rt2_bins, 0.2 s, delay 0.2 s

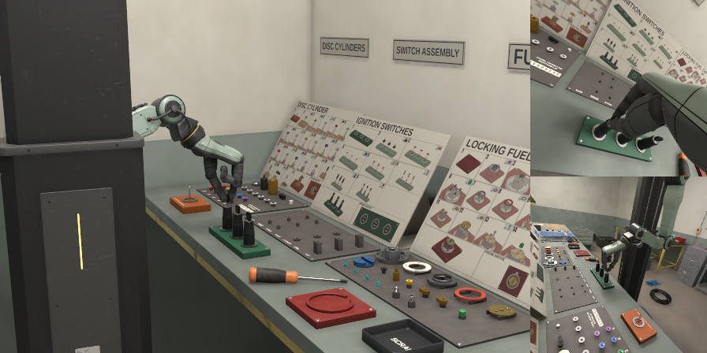R 154 -378 928, 2 -9 -100, -12 -99 8, 0, tips 19 47 148, 22 65 150, 8 54 75, -13 52 67. Base. Camera -1456 63 1347, 92 -31 -22, -32 -95 -1

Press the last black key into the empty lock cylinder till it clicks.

0 128 128 123 128 128 128 255 128 128 128 128 128 128 128 128 128 128 128 128 128 128 128
